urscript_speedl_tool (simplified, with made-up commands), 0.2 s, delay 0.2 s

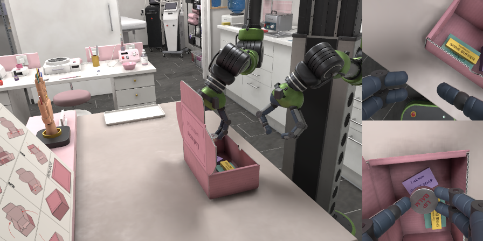R 70 423 870, 0 100 0, 96 0 29, 30, tips 0 -24 145, 12 24 146, -12 23 147. L 244 400 790, -29 90 -31, -73 0 68, 34, tips 0 26 129, 12 -26 130, -12 -25 131. Base. Camera 527, -2 39 92, 100 5 0

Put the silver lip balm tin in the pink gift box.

right: speedl(in_tool([0.000, 0.000, 0.112, 0.00, 0.00, 0.00]), a=5)
right: rq_move(224)
right: set_thumb([0.000, 0.000, 0.000])
right: set_index([0.000, 0.000, 0.000])
right: set_middle([0.000, 0.000, 0.000])
left: speedl(in_tool([0.000, 0.000, 0.000, 0.00, 0.00, 0.00]), a=5)
left: rq_move(185)
left: set_thumb([0.000, 0.000, 0.000])
left: set_index([0.000, 0.000, 0.000])
left: set_middle([0.000, 0.000, 0.000])
set_base([0.000, 0.000, 0.00])
